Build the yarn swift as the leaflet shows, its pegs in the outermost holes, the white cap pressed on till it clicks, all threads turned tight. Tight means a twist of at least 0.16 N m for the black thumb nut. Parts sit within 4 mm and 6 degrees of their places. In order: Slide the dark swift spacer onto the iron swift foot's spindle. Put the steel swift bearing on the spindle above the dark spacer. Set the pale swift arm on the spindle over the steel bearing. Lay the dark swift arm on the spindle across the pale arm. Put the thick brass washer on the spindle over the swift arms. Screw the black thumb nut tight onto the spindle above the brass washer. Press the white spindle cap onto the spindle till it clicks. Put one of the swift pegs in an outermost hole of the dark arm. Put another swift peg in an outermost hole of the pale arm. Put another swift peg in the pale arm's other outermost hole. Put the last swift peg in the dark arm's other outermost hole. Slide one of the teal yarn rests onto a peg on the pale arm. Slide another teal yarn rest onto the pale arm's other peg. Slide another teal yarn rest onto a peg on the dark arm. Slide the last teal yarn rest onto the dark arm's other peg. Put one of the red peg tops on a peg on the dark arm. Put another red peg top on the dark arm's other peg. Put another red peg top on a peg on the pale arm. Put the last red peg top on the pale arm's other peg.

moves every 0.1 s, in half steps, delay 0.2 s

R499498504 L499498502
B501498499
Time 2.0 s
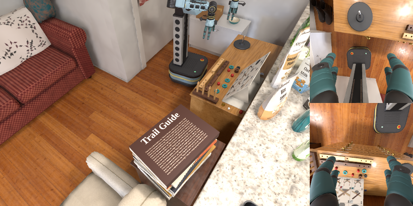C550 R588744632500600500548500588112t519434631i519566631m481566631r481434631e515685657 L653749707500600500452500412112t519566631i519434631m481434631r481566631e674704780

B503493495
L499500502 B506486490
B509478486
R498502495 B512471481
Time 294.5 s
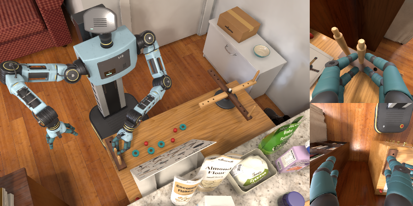C557 R392791385500600500583500556112t519434631i519566631m481566631r481434631e339732440 L458834386460570442418500557012t519514631i519486630m481489630r481511630e519805484

Lm500508497
L500490502
L500476502t500493497i500511496m500505498r500495498
L502464504
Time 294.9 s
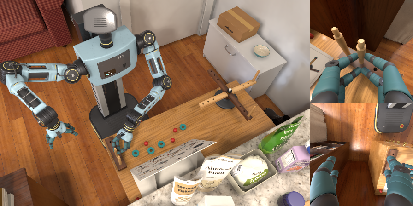C557 R392791385500600500583500556112t519434631i519566631m481566631r481434631e339732440 L458834386460570442418500557011t519513630i519486630m481494628r481507628e519805484

L507460509
L520462518
L537464528500502500500i500512496m500506498r500495498
L557464542
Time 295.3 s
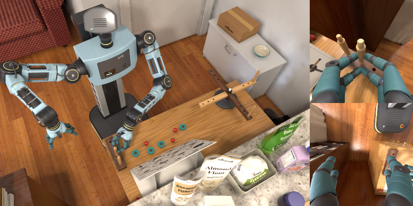C557 R392791385500600500583500556112t519434631i519566631m481566631r481434631e339732440 L459828387460570442418500557010t519513630i519486630m481494628r481507628e521804484

L575460556500504500500
L590458567500504500500e573490558
L600458570500506500500e578484568
L606460571t500494498i500511496m500504498r500495498
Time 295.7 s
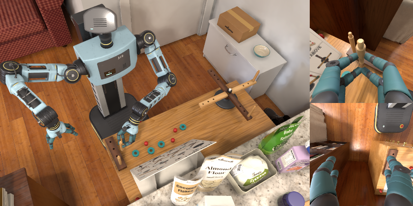C557 R392791385500600500583500556112t519434631i519566631m481566631r481434631e339732440 L470822395459570442418500558010t519513630i519487631m481494629r481507628e532804491

L607460573502506500500r500496498
L609462573502506500500i500510496m500503498
L609466573502506500500r500497499
L611468572500506500500t500494498i500509496
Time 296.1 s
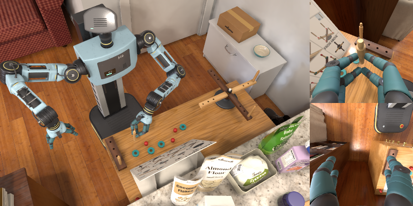C557 R392791385500600500583500556112t519434631i519566631m481566631r481434631e339732440 L489814407457570443420500560010t519513630i519487631m481494629r481507628e545800505

L611470572
L613472572502506500500i500510496
L613474572502506500500r500496498
L613478572502506500500
